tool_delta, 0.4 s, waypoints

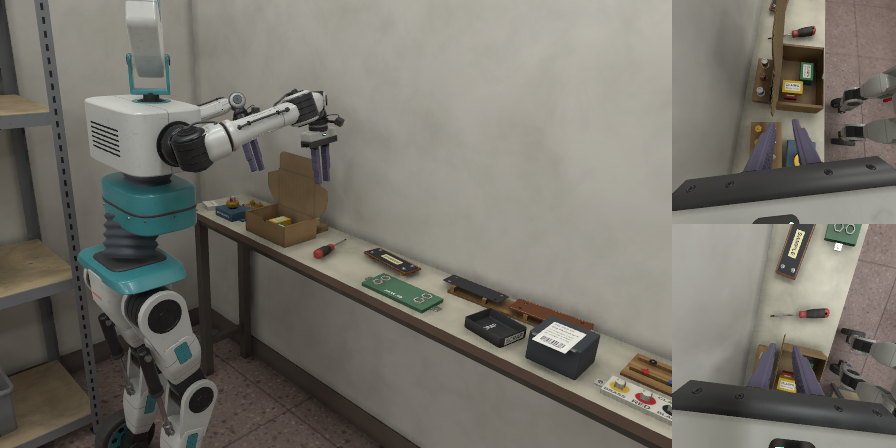R -27 492 1790, 11 99 -1, -65 7 -76, 30. L -275 519 2011, 33 89 -32, -54 -10 -84, 31. Base. Camera 1518, 1 34 94, 100 -4 0

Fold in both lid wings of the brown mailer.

R496493506493490509500 L511475512497515527500 B500500500
